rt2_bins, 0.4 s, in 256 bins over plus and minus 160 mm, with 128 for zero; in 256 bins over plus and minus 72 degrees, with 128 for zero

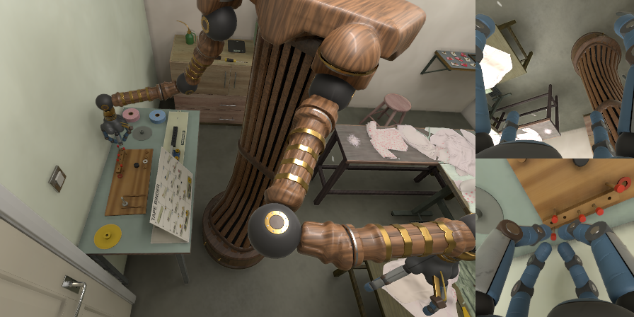R 444 -658 147, 0 0 -100, 95 -32 0, 21, tips 0 -20 179, 20 0 179, 0 20 179, -20 0 179. L 217 690 602, 0 0 -100, 94 -34 0, 195, tips 0 110 179, 110 0 179, 0 -110 179, -110 0 179. Base. Camera 734 451 1339, -48 -38 -79, -71 70 10

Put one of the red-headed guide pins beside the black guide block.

0 128 129 95 128 128 122 228 128 128 128 128 128 128 128 128 128 128 128 128 128 128 128 128 128 128 0 128 128 128 128 128 128 128 128 128 128 128 128 128 128 128
